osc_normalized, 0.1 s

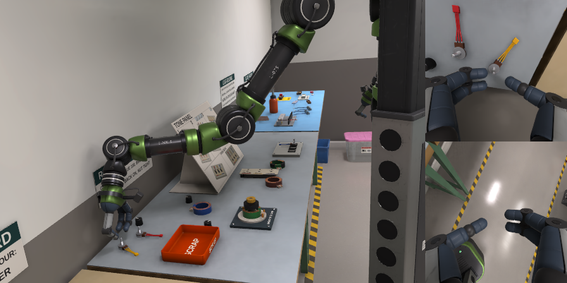R 341 -557 111, 30 -40 -87, -46 -86 23, 27, tips 0 -23 130, 12 21 131, -12 21 131. L 319 767 43, 0 0 -100, -64 77 0, 27, tips 0 23 130, 12 -21 130, -12 -21 130. Base. Camera -637 1133 572, 77 -58 -28, -62 -78 -9

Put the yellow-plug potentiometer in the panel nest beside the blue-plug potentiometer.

[0.000, 0.000, 0.000, 0.000, 0.000, 0.000, 0.57, 0.000, 0.000, 0.000, 0.000, 0.000, 0.000, 0.000, 0.000, 0.000, 0.002, -0.004, -0.021, -0.001, 0.002, -0.023, 0.58, 0.000, 0.000, 0.000, 0.000, 0.000, 0.000, 0.000, 0.000, 0.000, 0.000, 0.000, 0.000]
